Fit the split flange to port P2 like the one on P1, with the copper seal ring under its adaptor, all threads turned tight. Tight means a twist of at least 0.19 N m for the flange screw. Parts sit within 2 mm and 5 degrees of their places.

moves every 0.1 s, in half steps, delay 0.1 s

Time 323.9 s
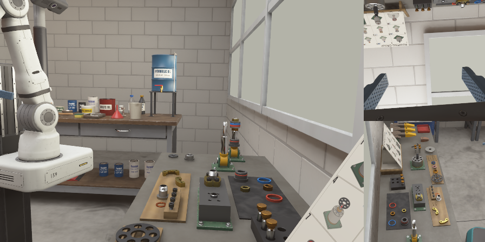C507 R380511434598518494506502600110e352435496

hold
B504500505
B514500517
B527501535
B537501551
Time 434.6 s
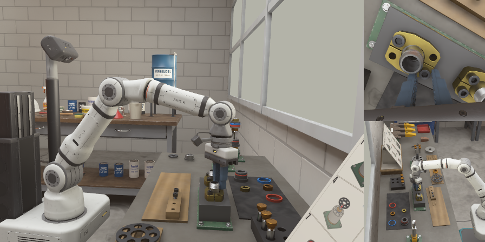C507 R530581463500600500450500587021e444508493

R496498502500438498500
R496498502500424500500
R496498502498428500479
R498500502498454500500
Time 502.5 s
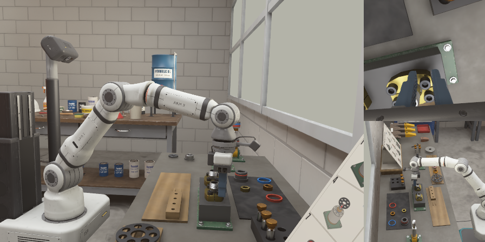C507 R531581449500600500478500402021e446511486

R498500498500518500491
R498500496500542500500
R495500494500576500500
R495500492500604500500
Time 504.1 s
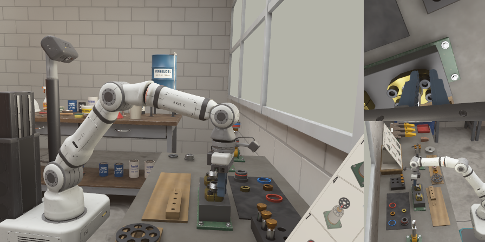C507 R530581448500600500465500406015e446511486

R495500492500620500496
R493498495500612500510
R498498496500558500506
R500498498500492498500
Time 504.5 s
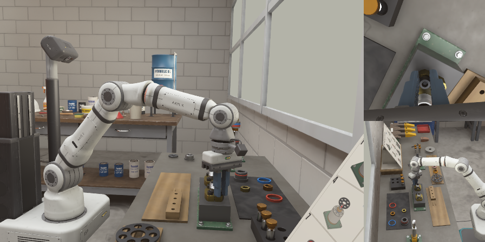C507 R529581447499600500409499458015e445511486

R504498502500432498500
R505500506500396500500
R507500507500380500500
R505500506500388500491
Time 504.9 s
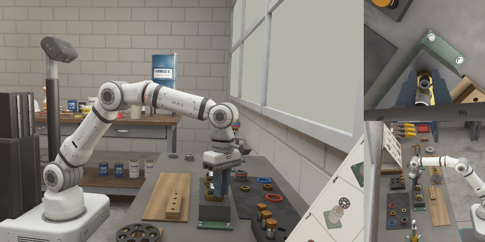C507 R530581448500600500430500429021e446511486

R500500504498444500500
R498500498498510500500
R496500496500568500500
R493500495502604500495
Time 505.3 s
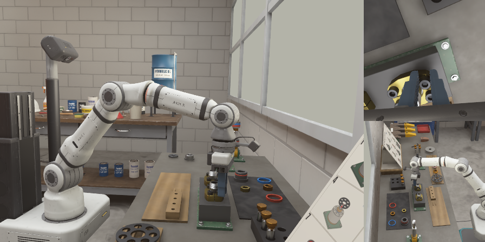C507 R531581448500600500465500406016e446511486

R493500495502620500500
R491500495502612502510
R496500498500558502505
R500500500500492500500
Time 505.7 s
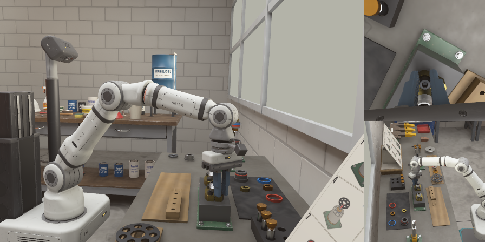C507 R529581447500600500409500458016e445511486

R504500504500434500500
R505500506500398500500
R505500508500380500500
R505498506500388500491
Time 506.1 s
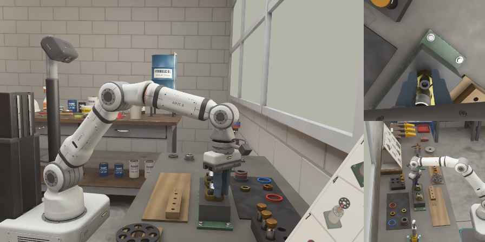C507 R530581448500600500429500429021e446511486

R502498504500442500500
R500500498500508500500
R497500494500568500500
R495500492500604500495
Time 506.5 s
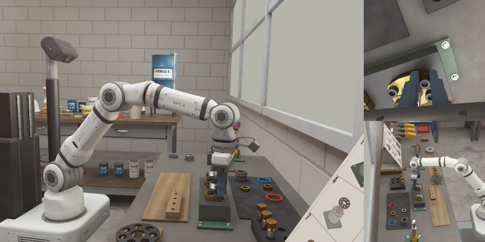C507 R530581448499600500465500406015e446511486

R493500493500620500500
R493500495500610500510
R498498496500556500505
R500498500500492500500
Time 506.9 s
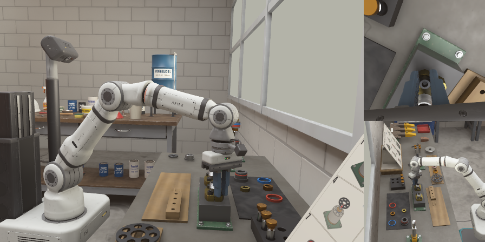C507 R529581447500600500409500458015e445511486

R504498502498434500500
R507500505498398500500
R507500507500380500500
R505500508500386500500
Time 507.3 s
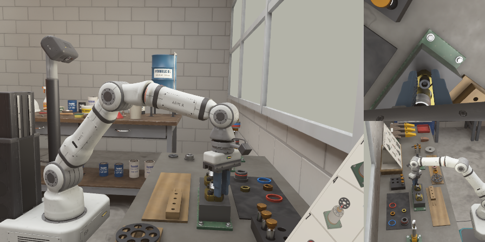C507 R530581448500600500429500430020e446511486

R500500504500426500500
R500500502
hold
hold
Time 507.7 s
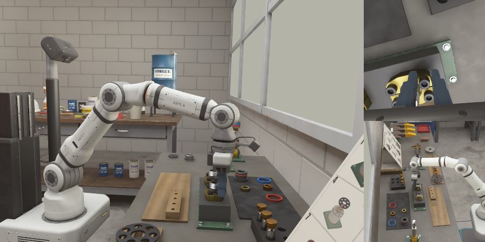C507 R530581448500600500476500403020e446511486

R500500500500516500491
R500500498500536500500
R498500496500572500500
R495500494500604500500
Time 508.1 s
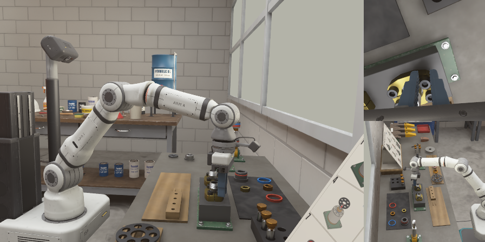C507 R531581448500600500465500406015e446511486

R493500495500620500500
R494500497500610500506
R496498500500554500500
R500498502500488500500
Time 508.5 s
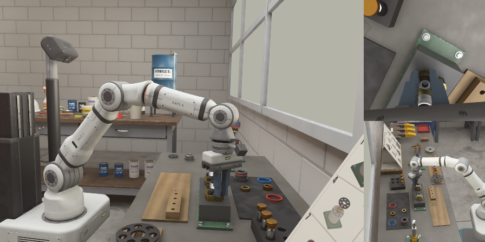C507 R529581447500600500409500458015e445511486

R504498504500430500500
R506500503500396500500
R507500505500380500500
R505500506500388500491
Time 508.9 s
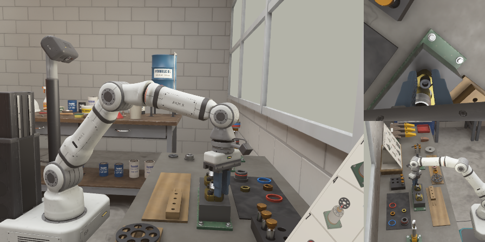C507 R530581448500600500431500428021e446511486

R500500504500446500500
R498500500500512500500
R498500496500570500500
R495500494500606500500
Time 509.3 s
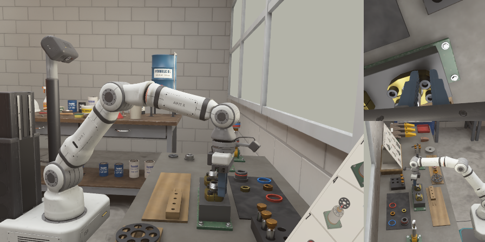C507 R531581448500600500465500406015e446511486

R493500495500620500495
R494498497500610500510
R496498500500554500506
R500498502500488500500
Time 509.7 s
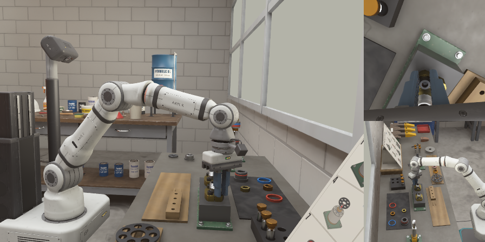C507 R529581447500600500409500458018e445511486

R504500502500430500500
R506500503500396500500
R505500508500382500500
R503500508500390500490
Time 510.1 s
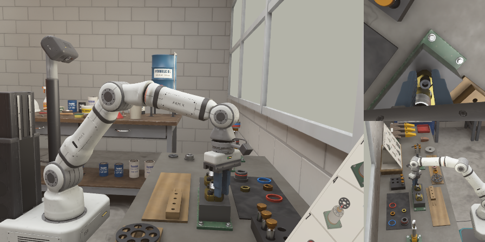C507 R530581448500600500431500428021e446511486

R502500504500444500500
R502500500500512500500
R500500496500570500500
R497500494500606500495
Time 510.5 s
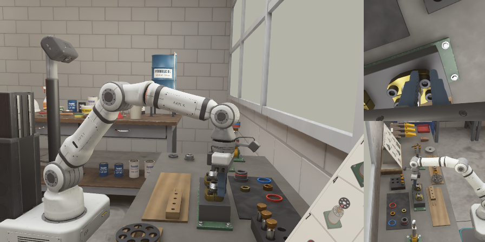C507 R530581448499600500465500406015e446511486

R495500494500622500500
R495500494500614500510
R498498498500556500505
R502498500500490498500
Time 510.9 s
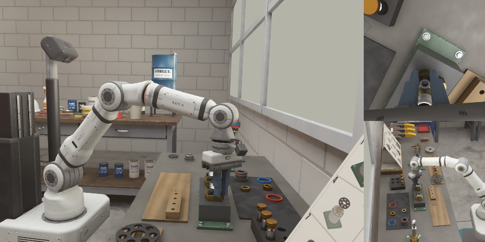C507 R529581447499600500409500458015e445511486

R504500502500432498500
R504500504500396500500
R505500506498380500500
R505500508498388500491
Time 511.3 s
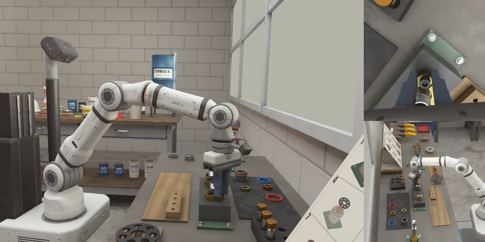C507 R530581448500600500431500428020e446511486

R502498504500446500500
R500498500500512500500
R498498496500570500500
R495498494500604500495
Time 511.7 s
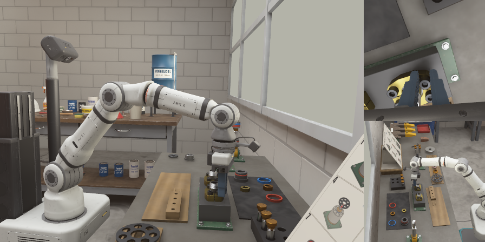C507 R531581448500600500465500406015e446511486

R493498495502620500500
R494498497502612500510
R496498500500556500505
R500498502500488500500
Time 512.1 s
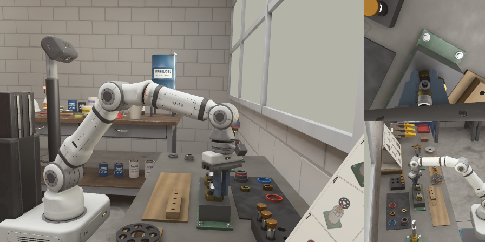C507 R529581447500600500409500458018e445511486

R504500502500430500500
R506500503500396500500
R505500508500380500500
R503500508500386500500
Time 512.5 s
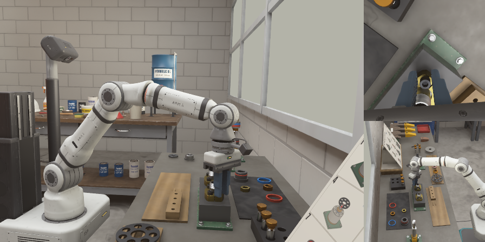C507 R530581448500600500431500428020e446511486

R502500504500426500500
hold
hold
hold
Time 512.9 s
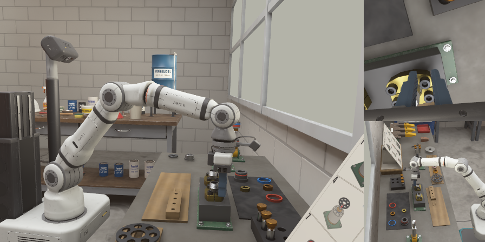C507 R531581449500600500479500402020e446511486

R498500500500518500491
R498500498500542500500
R495500494500576500500
R495500492500604500500
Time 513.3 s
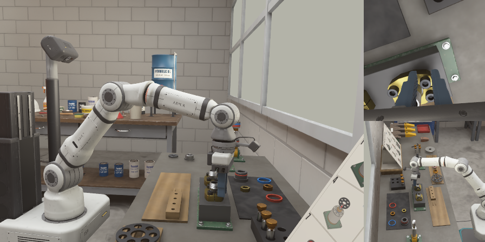C507 R530581449500600500465500406020e446511486

R493500495500618500500
R492500497500612500506
R496500498500564500500
R500498500500504500500
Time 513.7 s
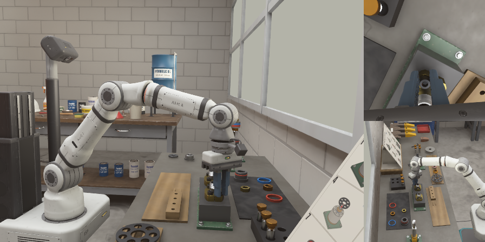C507 R529581447500600500409500458016e445511486

R502498502500444500500
R505500506500404500500
R507500507500386500500
R505500506500392500491
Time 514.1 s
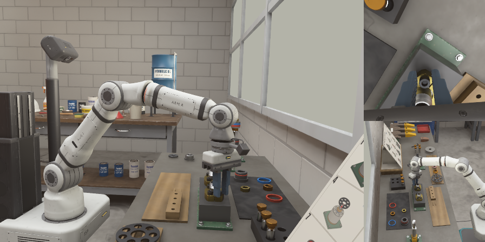C507 R530581448500600500424500434021e445511486

R502498504500440500500
R500498500500498500500
R498498496500556500500
R495498494500596500500
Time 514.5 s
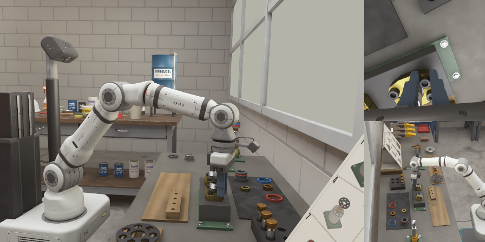C507 R530581448500600500460500408016e446511486

R493498495500614500495
R494498497500608500510
R496498498500560500505
R500498500500502500500
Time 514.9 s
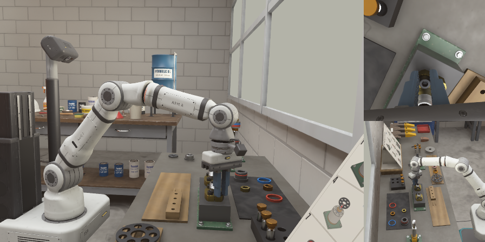C507 R529581447500600500409500459015e445511486

R502500502500444500500
R504500504500406500500
R507500505500388500500
R505500506500394500491
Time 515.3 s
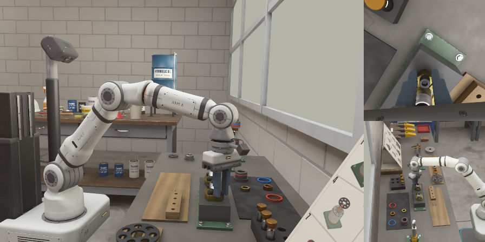C507 R530581448500600500424500435020e445511486

R502500504500440500500
R500500500500498500500
R498500496500556500500
R495500494500594500495
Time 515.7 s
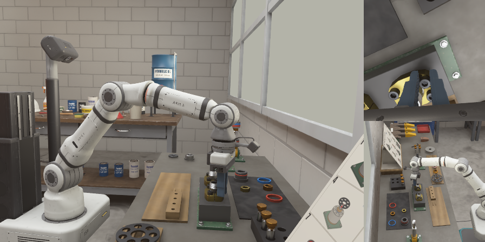C507 R530581448500600500459500409015e446511486

R493500495500612500500
R494500497500606500510
R496500498500560500505
R500500500500502500500
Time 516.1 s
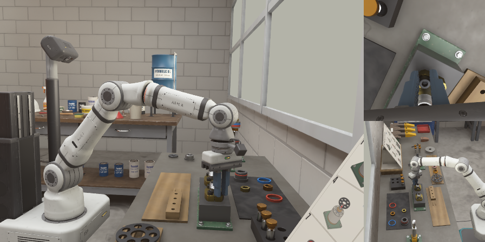C507 R529581447500600500409500459015e445511486

R504500502500446500500
R504498504500408500500
R505498508500390500500
R505498508500396500491
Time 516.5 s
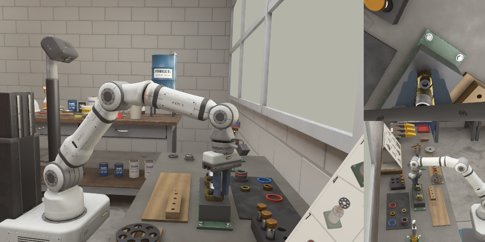C507 R530581447500600500424500436020e445511486

R502500504500442500500
R502500500500498500500
R500500496500554500500
R497500494500592500496
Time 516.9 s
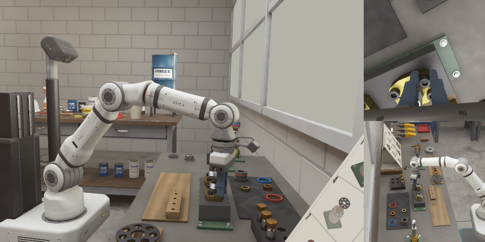C507 R530581448500600500457500410015e446511486

R495500494500612500500
R495500494500606500510
R498500496500558500506
R500500498500502498500
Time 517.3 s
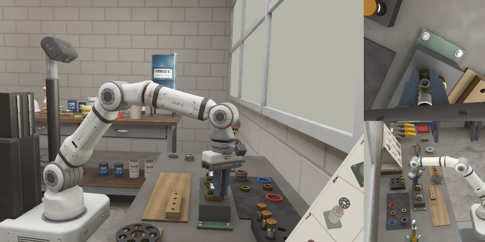C507 R529581447500600500409500460015e445511486

R502500502500448500500
R504498504498410500500
R507500505498394500500
R505500506500398500500
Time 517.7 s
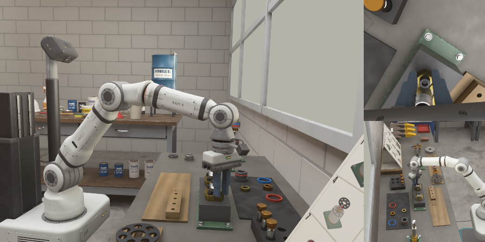C507 R530581447500600500423500436021e446511486

R502500504500436500500
R500500502500476500500
hold
hold
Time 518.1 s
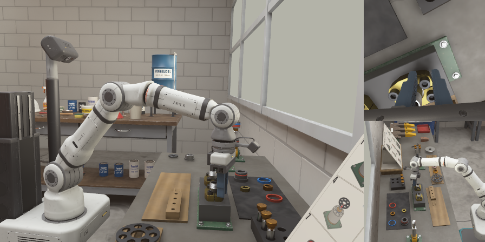C507 R530581448500600500461500408021e446511486

R500500500500510500491
R500500498500524500500
R498500496500554500500
R497500494500582500500
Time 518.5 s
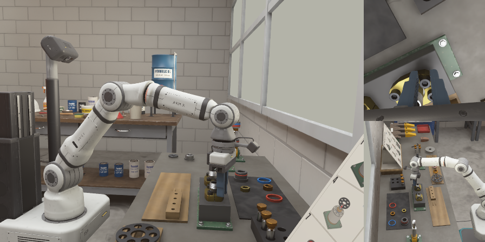C507 R530581448500600500454500411016e446511486

R495500494500596500500
R496500496500590500505
hold
R500498500500498500500
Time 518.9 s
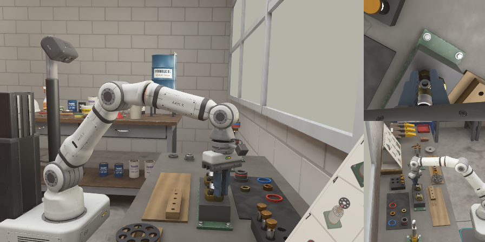C507 R529581447500600500411500454018e445511486

R500498504500450500500
R503498506500418500500
R501498506500404500500
R501498506500408500479
